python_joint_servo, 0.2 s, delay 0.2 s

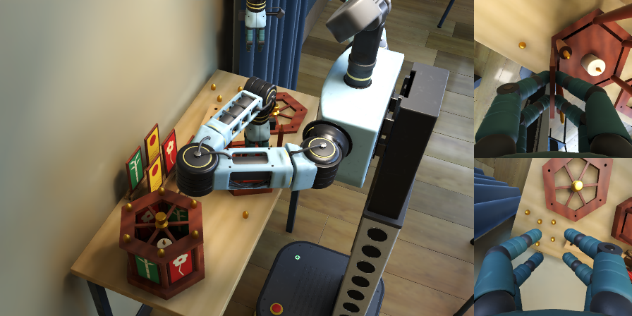R joints 120 69 -110 107 -78 94 101, 443 -323 245, 0 0 -100, -43 90 0, 28, tips 19 -22 131, 19 22 131, -19 21 131, -19 -22 131. L joints 94 38 -90 139 -86 89 42, 276 77 178, 0 0 -100, 52 -85 0, 0, tips 18 7 130, 19 -8 131, -19 -8 130, -19 7 130. Torso joints 696. Base. Camera -65 1085 1285, 25 -64 -73, -92 -39 2
right.servo_j([2.088, 1.204, -1.920, 1.874, -1.359, 1.645, 1.769])
right.gripper.move(0.028)
right.move_thumb(0.019, -0.022, 0.131)
right.move_index(0.019, 0.022, 0.131)
right.move_middle(-0.019, 0.021, 0.131)
right.move_ring(-0.019, -0.022, 0.131)
left.servo_j([1.641, 0.657, -1.570, 2.420, -1.503, 1.561, 0.740])
left.gripper.move(0.000)
left.move_thumb(0.018, 0.007, 0.130)
left.move_index(0.019, -0.008, 0.131)
left.move_middle(-0.019, -0.008, 0.130)
left.move_ring(-0.019, 0.007, 0.130)
torso.move(0.696)
base.move(0.000, 0.000, 0.000)

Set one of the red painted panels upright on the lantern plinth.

right.move_thumb(0.019, -0.022, 0.132)
right.move_ring(-0.019, -0.021, 0.130)
left.servo_j([1.641, 0.635, -1.572, 2.401, -1.506, 1.558, 0.742])
left.gripper.move(0.001)
left.move_thumb(0.018, -0.025, 0.108)
left.move_index(0.019, 0.037, 0.088)
left.move_middle(-0.019, 0.035, 0.089)
left.move_ring(-0.019, -0.036, 0.088)
